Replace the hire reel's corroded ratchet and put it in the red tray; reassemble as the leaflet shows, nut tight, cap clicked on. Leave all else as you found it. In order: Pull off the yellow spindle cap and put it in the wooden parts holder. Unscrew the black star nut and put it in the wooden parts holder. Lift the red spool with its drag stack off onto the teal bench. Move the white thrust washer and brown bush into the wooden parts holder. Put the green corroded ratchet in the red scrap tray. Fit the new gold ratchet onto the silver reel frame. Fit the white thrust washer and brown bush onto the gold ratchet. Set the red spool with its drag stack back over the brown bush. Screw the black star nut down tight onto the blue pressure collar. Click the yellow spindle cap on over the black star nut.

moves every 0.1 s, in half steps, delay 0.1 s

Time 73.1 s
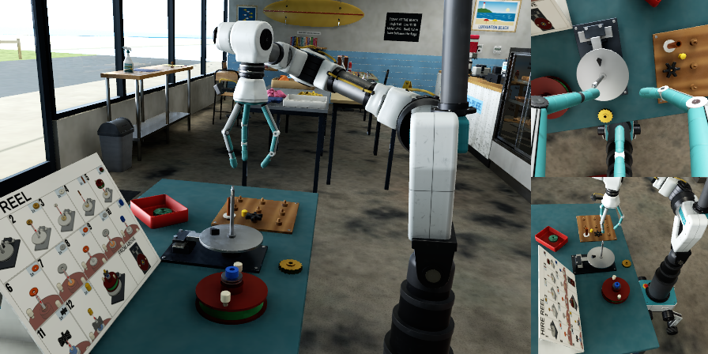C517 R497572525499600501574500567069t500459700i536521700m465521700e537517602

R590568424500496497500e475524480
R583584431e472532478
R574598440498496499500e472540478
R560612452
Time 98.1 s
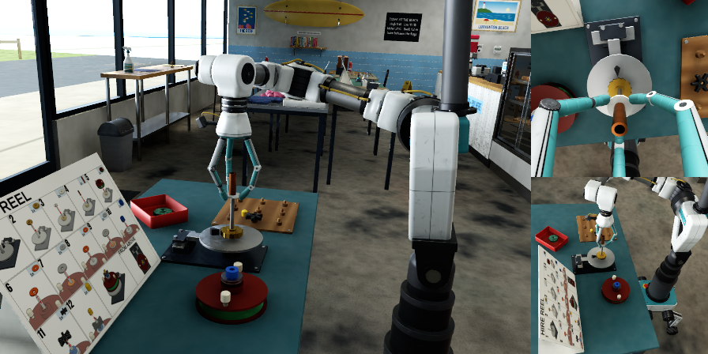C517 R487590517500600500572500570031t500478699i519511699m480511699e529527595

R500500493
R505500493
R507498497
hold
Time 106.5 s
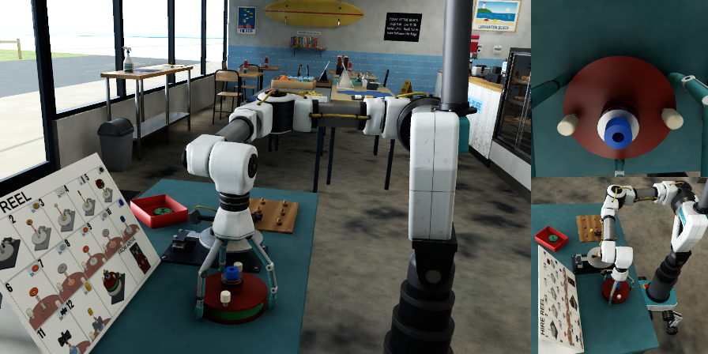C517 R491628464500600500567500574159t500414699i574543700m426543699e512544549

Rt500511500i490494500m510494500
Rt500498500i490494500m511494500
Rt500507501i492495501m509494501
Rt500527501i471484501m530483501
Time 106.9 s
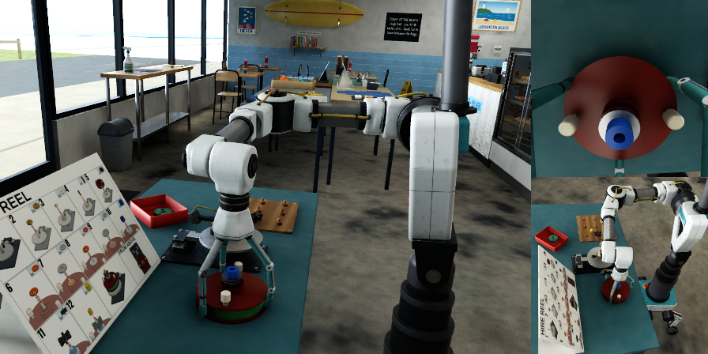C517 R491628464500600500567500574138t500424699i565537699m435538699e512544549

Rt500546498i451473497m550472497
Rt500549497i442467493m558466493
Rt500545497i442465493m558464493
Rt500542498i443465494
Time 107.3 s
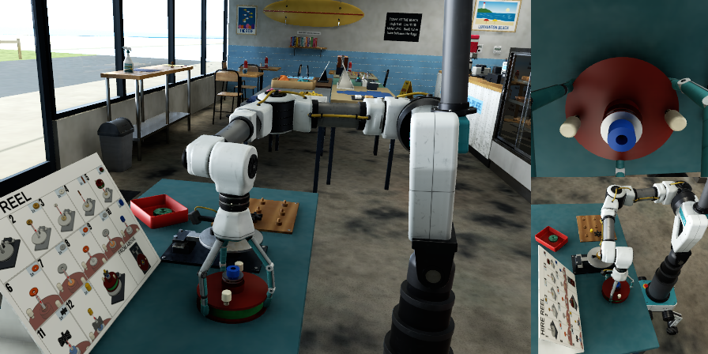C517 R491629464500600500567500574132t500430699i563538699m437538699e512544550

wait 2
R501482498
R501468498
R501444498
R503422500
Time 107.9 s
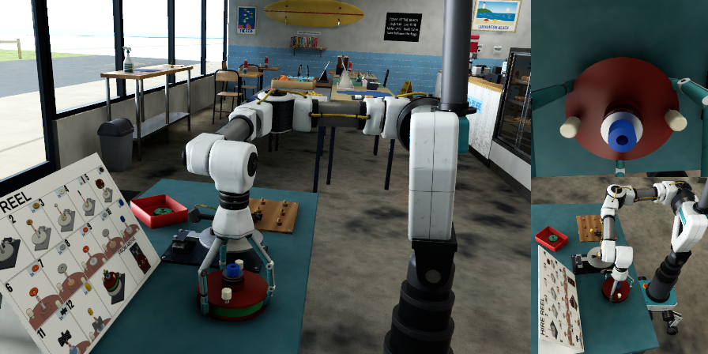C517 R491626464500600500567500574132t500430699i563538699m437538699e512542550

R502398501i442466493
R503382507500498500500
R502370511
R502366518
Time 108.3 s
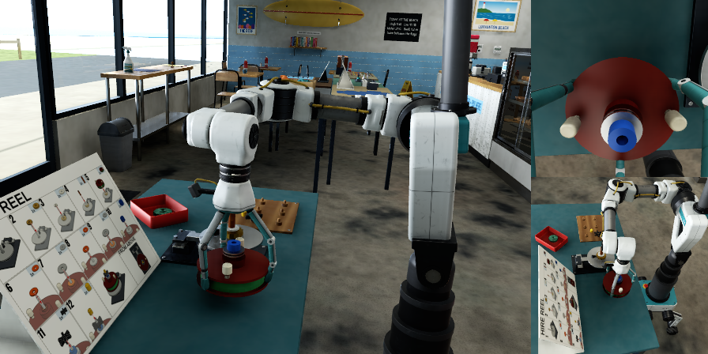C517 R490612464499600500567500574132t500430699i563538699m437538699e513535551

R500364527500498500500
R501366537
R500374552500496500500
R498384565
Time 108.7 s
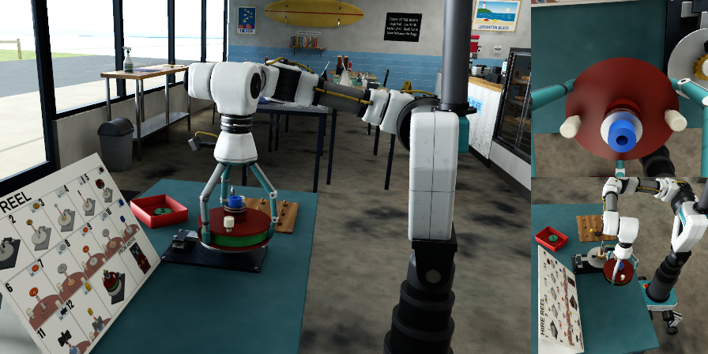C517 R490589469499600500566501575132t500431699i563538699m437538699e515523555

R497408581
R495430594501498498500
R495458609501498498500i442467493m558465493
R494476620
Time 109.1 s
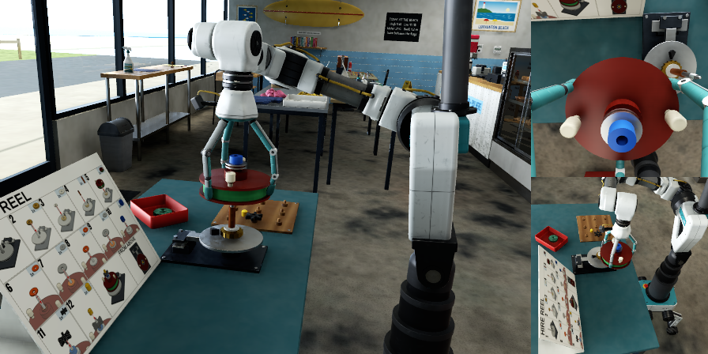C517 R489572482499600499565501576132t500431699i563538699m437538699e519516565

R495492626500498500500
R494502623
R496512607503498500500
R496518585503498500500
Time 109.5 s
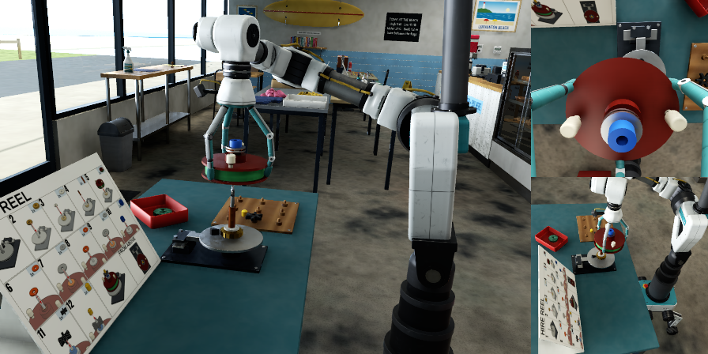C517 R488570504499600499564501577132t500431699i563538699m437538699e525517583

R498524555
R498524530
R501518513
R502506501
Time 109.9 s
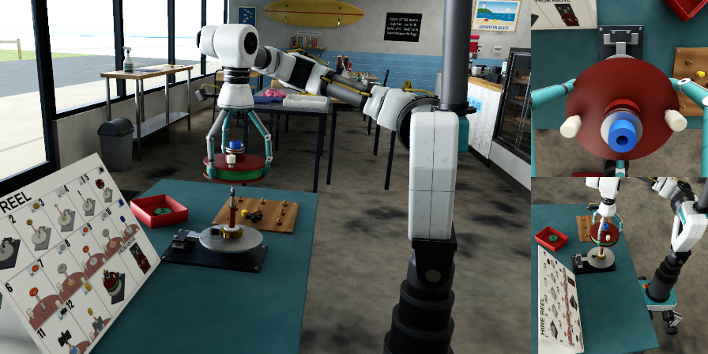C517 R487575516499600500563501578132t500431699i563538699m437538699e529521593

hold
hold
Ri441468493m559466493
hold
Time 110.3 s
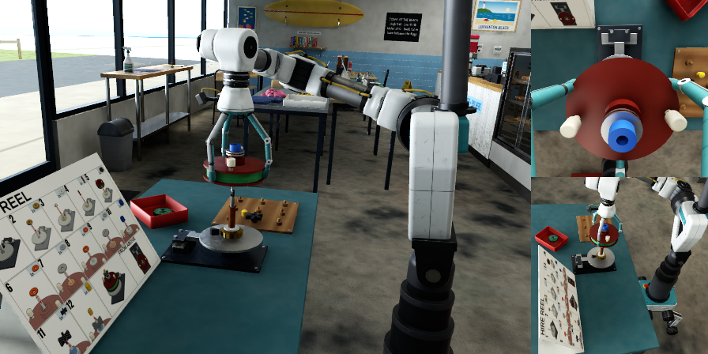C517 R487576517500600500563500578132t500431699i563538699m437538699e529521593

R501496496
R496500492501500498500
R494506491
R496516492
R501528496e499512504
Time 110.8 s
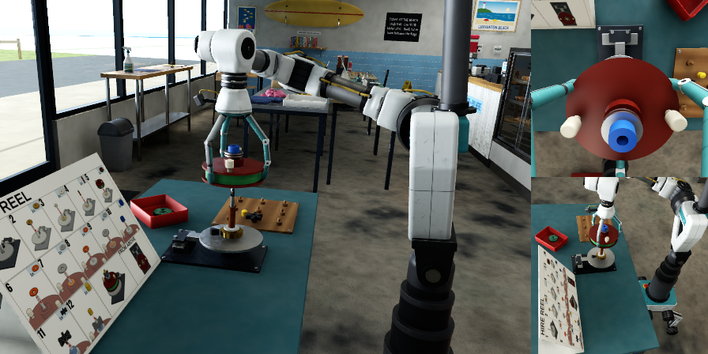C517 R486577516500600500563500577132t500431699i563538699m437538699e528522592

R502542497e500518507
R502554497
R502558497
R502554497
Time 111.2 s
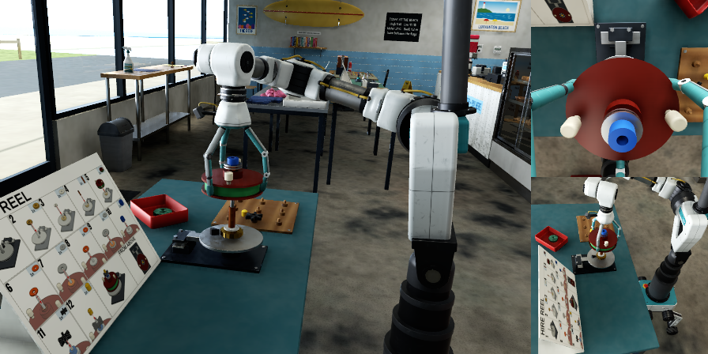C517 R486585516500600500563499577132t500431699i563538699m437538699e528524593

R501542498
R501526498
R501512498
hold
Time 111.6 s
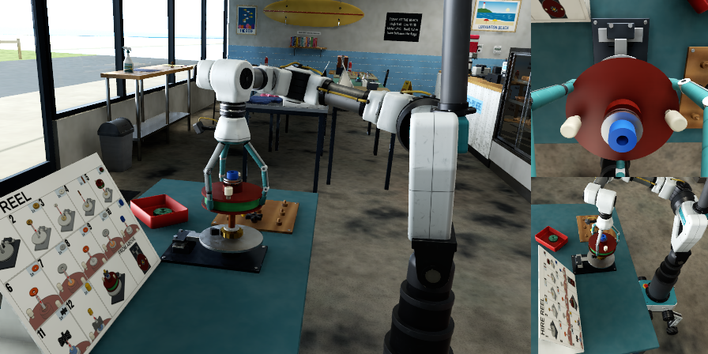C517 R486593516500600500563500578132t500431699i563538699m437538699e528529594

Ri441469493
hold
R502494497
hold
R503496495503500500500m560467493
hold
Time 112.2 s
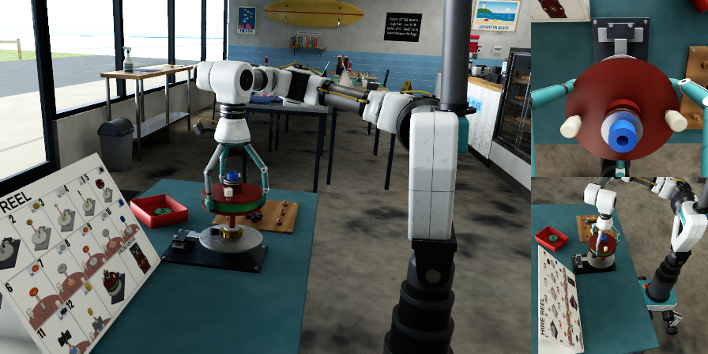C517 R486593516500600500563500578132t500431699i563539699m436539699e528530594

R501500496
R501502496502500501500
R502506497
R502508497
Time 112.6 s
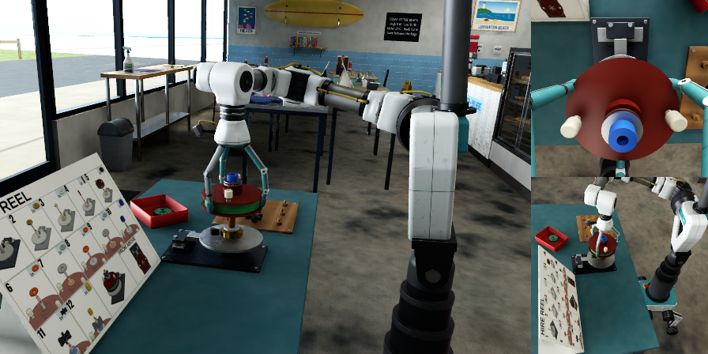C517 R486594516500600502563499578132t500431699i563539699m437539699e527530593

R502508497i440469493
R501508498
R501508498
R501508498
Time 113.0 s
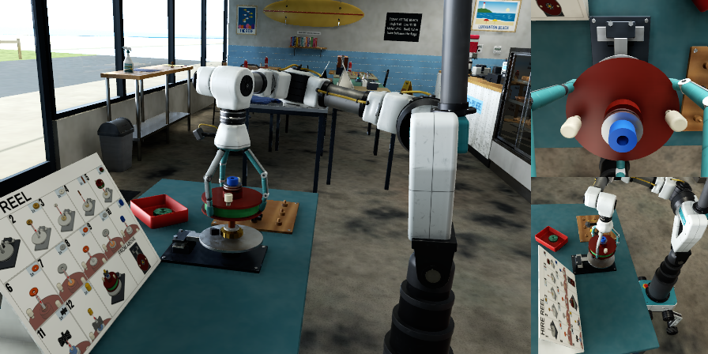C517 R486597516500600502563499578132t500431699i563539699m437539699e527531593

R502508497
R502508497
R502508497
R501508498
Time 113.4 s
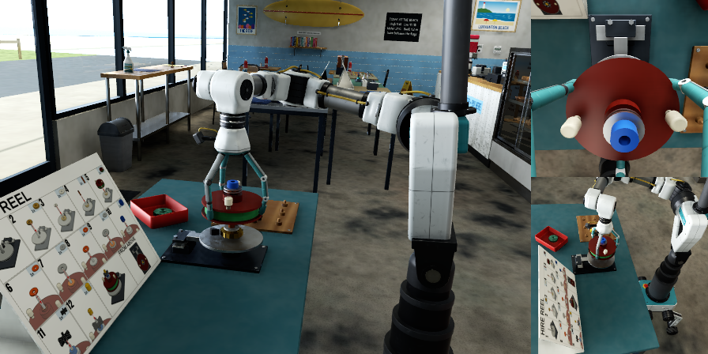C517 R486599516500600502563499578132t500431699i563539699m437539699e527532593

R501508498i440470493
R501508498
R502508497
R502508497
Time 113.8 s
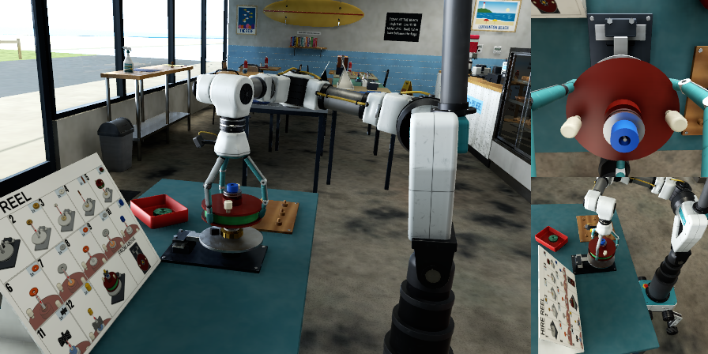C517 R486601516500600502563499578132t500432699i563539699m436539699e527533593

R502508497m561468493
R502508497
R501508498
R501508498
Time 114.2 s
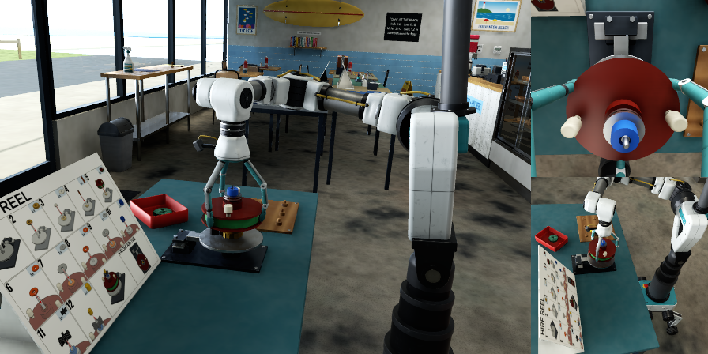C517 R486604516500600502563499578132t500432699i563539699m437539699e527534593

R501508498
R502508497
R502508497
R502510497
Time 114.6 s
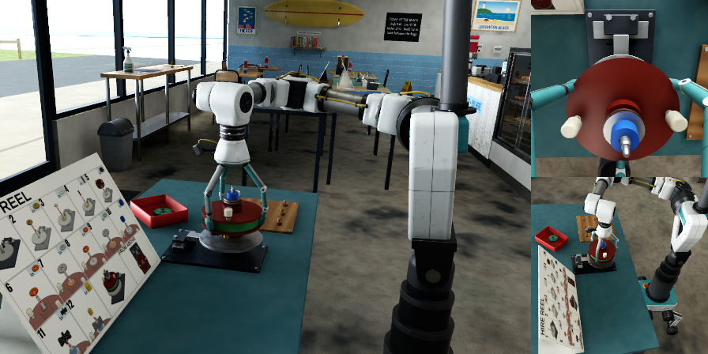C517 R486606516500600502563499578132t500432699i563539699m437539699e527535593

R501510498i439471493
R501506498
R501496498
hold
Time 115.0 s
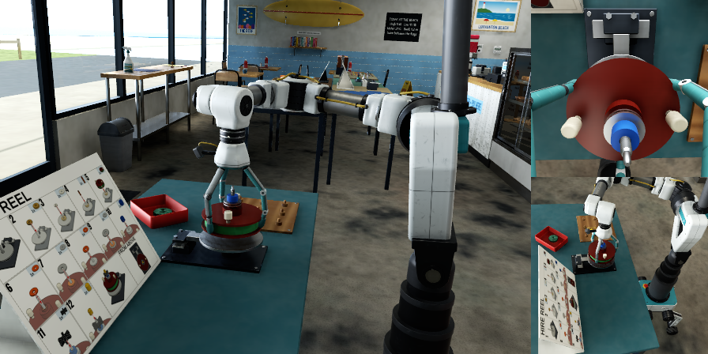C517 R486607516500600502563499578132t500432699i563540699m436539698e527536594

hold
hold
hold
hold
Rt500540498m562469493
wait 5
R501494498
R501494498497500500500
R500496497
R502498497
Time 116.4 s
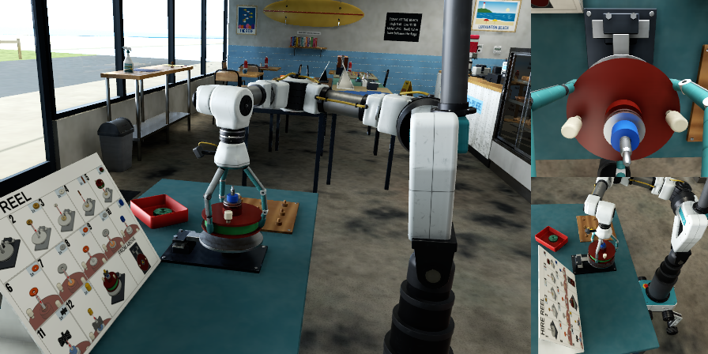C517 R486607516500600501563499578132t500432699i563540699m436540698e527536594

R502500497
R502500497
hold
Rt500539498
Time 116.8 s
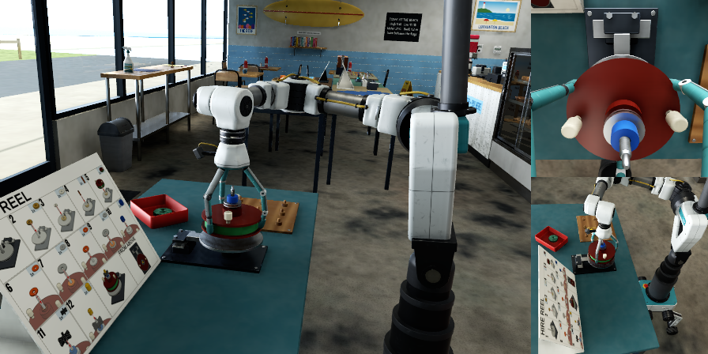C517 R486608516500600500563500578132t500432699i563540699m436540698e527537594

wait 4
R502498497t500525500i459480500m542480500
Rt500506501i490495502m510495502
Rt500499500i501500500m499500500
R501498498t500499500i501501500m498500500
Rt500499500i501500500m499500500
Rt500499500i501500501m499500501
Rt500492500i505502501m495502501
Rt500485501i511504501m490503501
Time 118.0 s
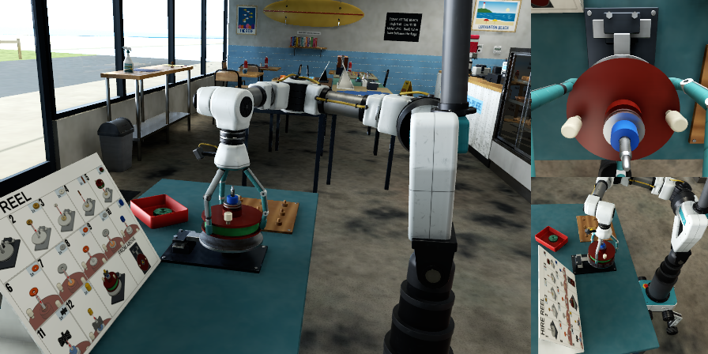C517 R486608516500600500563500578140t500428699i566542699m433542698e527537594

Rt500485500i512504500m489504500
Rt500493500i505501500m495501500
R502492497t500499500i499498500m501499500
R502478497i496497500m504498500
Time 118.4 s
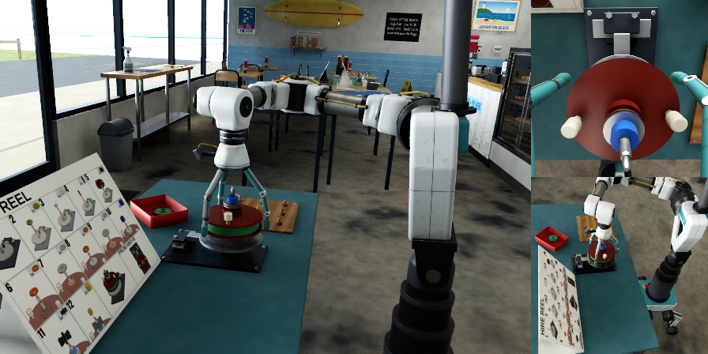C517 R486608516500600500563500578167t500413699i579546699m422546699e527537594

R501454498
R501424498m501499500
R500398497
R502384497
